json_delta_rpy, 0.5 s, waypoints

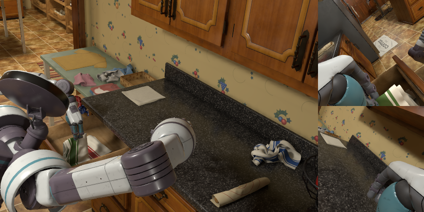R 712 -202 1059, 26 17 -95, 79 53 31, 40, tips 21 28 153, 30 88 155, 6 88 155. L 465 311 903, 7 -5 -100, 2 100 -5, 0, tips 24 -46 153, 32 -65 155, 9 -62 155. Base. Camera -215 -1171 1957, 55 68 -47, 79 -60 6

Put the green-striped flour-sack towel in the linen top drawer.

{"right": {"thumb": {"thumb_x": 0.2, "thumb_y": 0.6, "thumb_z": 0.1}, "index": {"index_x": 0.0, "index_y": 0.1, "index_z": 0.0}, "middle": {"middle_x": 0.0, "middle_y": 0.1, "middle_z": 0.0}}, "left": {"position": {"x": 1.1, "y": 87.3, "z": -105.7}, "rotation": {"roll": -7.7, "pitch": 0.6, "yaw": -0.2}, "thumb": {"thumb_x": 1.6, "thumb_y": -33.5, "thumb_z": -14.8}, "index": {"index_x": -3.8, "index_y": 20.7, "index_z": -9.7}, "middle": {"middle_x": -1.6, "middle_y": 12.3, "middle_z": -6.7}}}
